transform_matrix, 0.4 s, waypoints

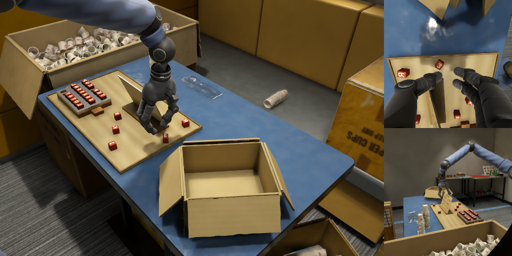R 390 -868 833, -3 11 -99, -70 70 10, 24, tips 0 -24 177, 15 22 178, -15 22 178. Base. Camera -432 -1117 1492, 77 13 -62, 16 -99 0
matrix: -0.710 -0.703 -0.033 0.390 -0.702 0.704 0.111 -0.868 -0.055 0.102 -0.993 0.833; gripper: 0.024; thumb: 0.000 -0.024 0.177; index: 0.015 0.022 0.178; middle: -0.015 0.022 0.178
base: 0.000 0.000 0.000

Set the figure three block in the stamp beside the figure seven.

matrix: -0.273 -0.961 -0.045 0.397 -0.956 0.265 0.124 -0.885 -0.107 0.077 -0.991 0.817; thumb: 0.000 -0.025 0.177; index: 0.015 0.022 0.179; middle: -0.015 0.021 0.178
